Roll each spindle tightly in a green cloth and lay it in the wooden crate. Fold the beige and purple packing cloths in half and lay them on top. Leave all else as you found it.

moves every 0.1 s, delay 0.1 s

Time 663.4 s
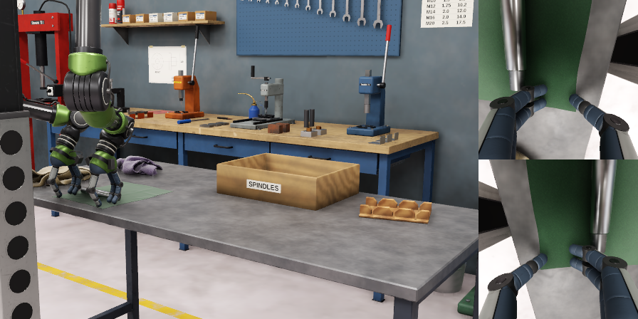C510 R399609697502600502561497579033t500475645i512525646m488525647e406522630 L361609727502600502438503421033t500525645i512475647m488475646e296521710

R502502502t500504500i500496500m500495500 L502501502i500505500
R503502503t500504500i500496500m500495500 L502501503t500496501i500505500m500505500
R503502503t500504500i500496500m500495500 L502501504t500496501i500505500m500505500
R503502503i500496500m500495500 L502501503i500505500m500505500
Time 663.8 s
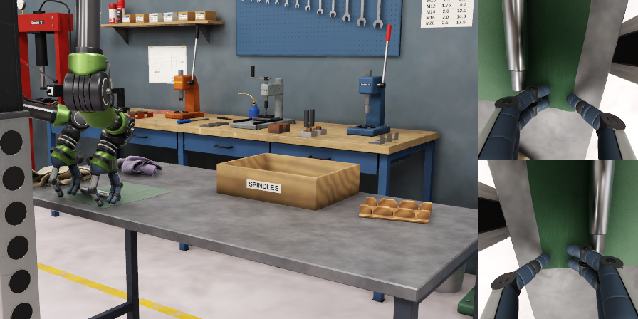C510 R400609698502600502561497579022t500480645i512520646m488519647e405522630 L361609728502600502438503421022t500520645i512481647m488481646e297521710

R502501503t500503501i500496500m500495500 L503502503t500495500i500506500m500505500
R502501503t500503501i500496500m500495500 L503502503t500495500i500505500m500505500
R502501503t500503501i500496500m500495500 L503502503t500495500i500506500m500505500
R503502503t500504500i500496500m500495500 L502501503t500496501i500506500m500505500
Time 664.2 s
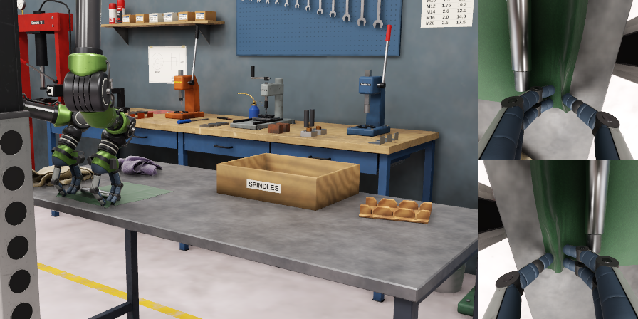C510 R400609699502600502561497579012t500485645i512515646m488513647e405522631 L362609729502600502438503421010t500514645i512487647m488487647e298522710

R503502503t500504500i500496500m500495500 L502501503t500496501i500506500m500505500
R503502503t500504501i500496501m500495500 L502501503t500496501i500506500m500505500
R502501503t500503501i500496500m500495500 L502501503t500495500i500506500m500505500
R502501503t500503501i500495500m500495500 L502501503t500495500i500506500m500505500
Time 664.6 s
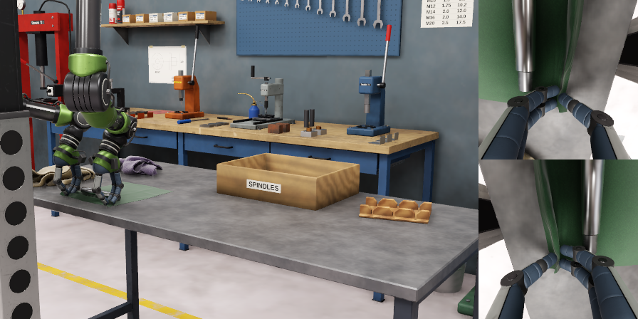C510 R401609700502600502561497579002t500490645i512511647m488507647e405522632 L363609730502600502438503421000t500508645i512494647m488492647e299522710

Rt500504501i500494500m500495500 Lt500495500i500506499m500505500
Rt500504500m500495500 Lt500499500m500506500
R501502500t500499500i500495500 Lt500495498i500505498m500504498
Rt500500499i500494500m500497499 Lt500487494i500512495m500510495
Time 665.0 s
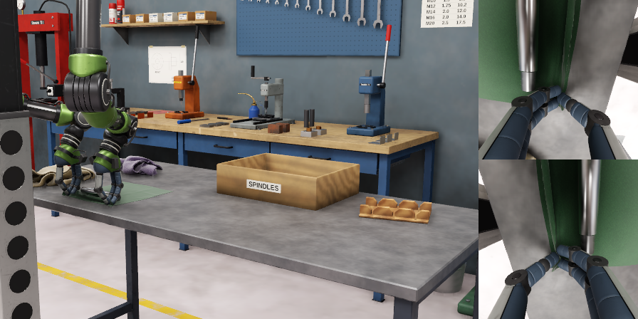C510 R402609701502600502561497579000t500492646i512506647m488505648e405523633 L363609731502600502438503421000t500507646i512496648m488495648e299522710

Rt500506497i500496498m500494497 Lt500480489i500517491m500515491
Rt500514494i500491495m500489495 L500502500t500478488i500518490m500517491
Rt500521490i500487492m500484492
Rt500522489i500485492m500483491
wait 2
R500499499501500500500 L500499500501500499500
